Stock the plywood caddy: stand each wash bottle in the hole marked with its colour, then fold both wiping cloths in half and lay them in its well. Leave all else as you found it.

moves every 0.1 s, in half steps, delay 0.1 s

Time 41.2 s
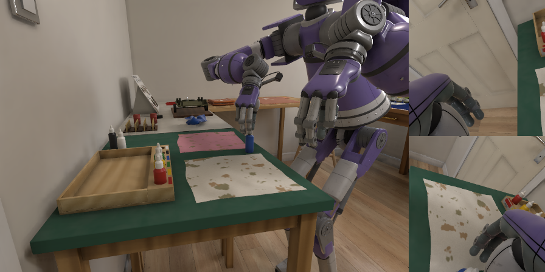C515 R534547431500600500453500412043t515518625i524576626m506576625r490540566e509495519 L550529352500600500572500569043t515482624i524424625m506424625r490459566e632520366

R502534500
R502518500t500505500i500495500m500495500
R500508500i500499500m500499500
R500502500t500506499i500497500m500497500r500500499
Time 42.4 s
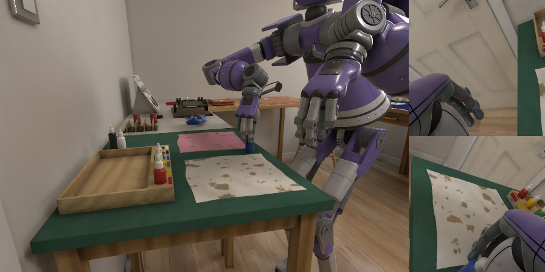C515 R535552431500600500453500412024t515525624i524566626m506563626r490540566e510498520 L550529352500600500572500569043t515482624i524424625m506424625r490459566e632520366

Rt500510498i499495499r500500497
Rt500508498
R500494500t501505499m500498499r500500497
R500482500t501505499i500496499m500496499r500500497
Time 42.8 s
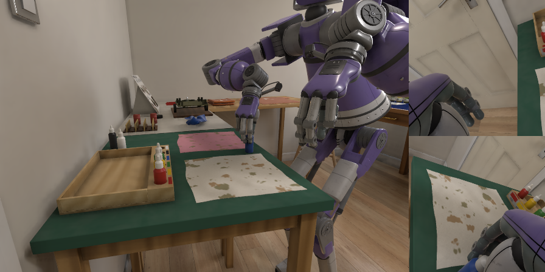C515 R535551431500600500453500412021t515529624i523565625m506565625r490540563e510498520 L550529352500600500572500569043t515482624i524424625m506424625r490459566e632520366

R498464500t501507499i500495499r500500497
R498444498r500500497
R487438493500502500500r500501497e485458493
R472450486500504500500
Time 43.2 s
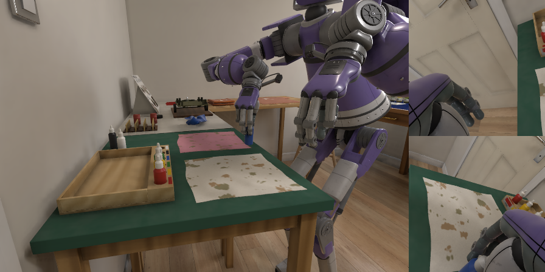C515 R534541431500600500453500412021t515528624i524564625m506564625r490541559e508492519 L550529352500600500572500569043t515482624i524424625m506424625r490459566e632520366

R448470476500510500500
R426486463500514500500r500501498
R411496456500516500500e496486479
R403500453500518500500t501508498e497490473
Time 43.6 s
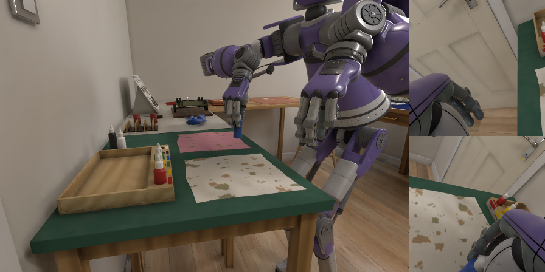C515 R519537424500600500445500416021t515528624i524564625m506564625r490542557e507488516 L550529352500600500572500569043t515482624i524424625m506424625r490459566e632520366

R401500452500520500500t501509498i499495499m500496499r500501499e498492467
R397500451500520500500t501510497i499494498e499494463
R397500451500520502500t501511497m500495498e500492457
R399500452500520502500t502512497i499493498e502494449
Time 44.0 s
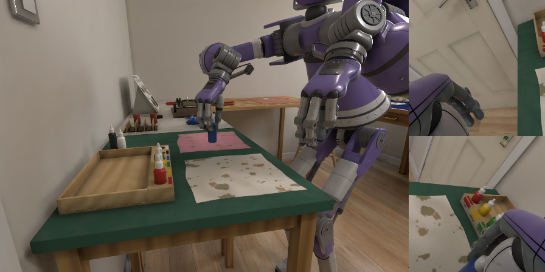C515 R498537414501600501434501425020t515529624i524564625m506564625r490543556e506486507 L550529352500600500572500569043t515482624i524424625m506424625r490459566e632520366

R399500452498520502500m500495498e505494444
R399500452498518502500e510494439
R403504455500518502500e515496434
R414510459500516502500e518500430
